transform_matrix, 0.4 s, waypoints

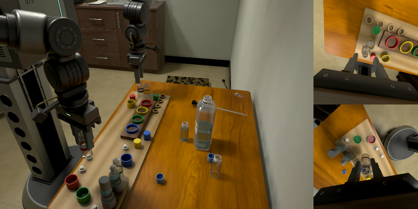R 459 -344 165, 0 0 -100, -96 27 0, 29. L 419 153 109, -1 0 -100, 11 -99 0, 46. Base. Camera 794 -728 590, -26 79 -55, 95 31 -2
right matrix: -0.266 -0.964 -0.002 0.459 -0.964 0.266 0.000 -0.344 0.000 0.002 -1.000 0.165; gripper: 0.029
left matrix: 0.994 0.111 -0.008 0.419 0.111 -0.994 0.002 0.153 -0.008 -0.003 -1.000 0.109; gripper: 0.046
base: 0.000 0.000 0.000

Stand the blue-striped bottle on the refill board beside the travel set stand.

right matrix: -0.265 -0.964 -0.003 0.459 -0.964 0.265 0.000 -0.344 0.000 0.003 -1.000 0.165; gripper: 0.024
left matrix: 0.994 0.111 -0.005 0.420 0.111 -0.994 -0.002 0.153 -0.006 0.001 -1.000 0.058
